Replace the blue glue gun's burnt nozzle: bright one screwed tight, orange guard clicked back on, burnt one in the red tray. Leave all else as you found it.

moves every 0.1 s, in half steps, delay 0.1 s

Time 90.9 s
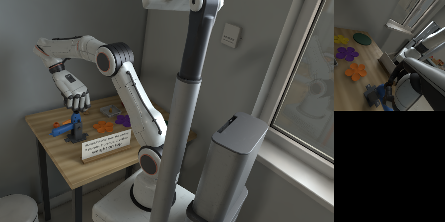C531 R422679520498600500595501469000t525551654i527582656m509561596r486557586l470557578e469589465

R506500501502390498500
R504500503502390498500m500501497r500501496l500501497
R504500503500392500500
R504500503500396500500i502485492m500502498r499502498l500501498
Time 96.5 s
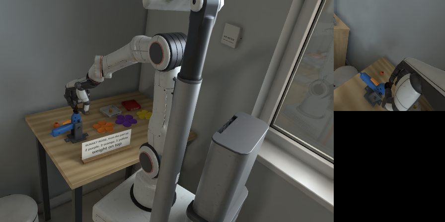C531 R423679522500600499422500562010t524544655i525589656m509562605r486557592l470556584e510566436

R500498498502530498500l501500500
R500498498500530500500
R502498500500532500500
R502498500500534498500
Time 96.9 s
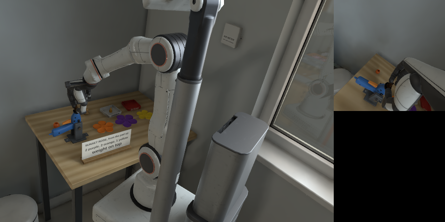C531 R422679522499600500438500579010t524544655i525589656m509562605r486557594l470556584e511566434

R500498500500536498500
R500498500502544498500
R502498500502552498500
R502498498500558498500
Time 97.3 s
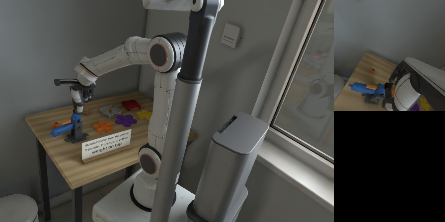C531 R422679521499600499459500591010t524544655i525589656m509562605r486557594l470556584e510566434

R500500498500570498500
R500500498500586498500
R501500496500594498500
R501500496498598498500
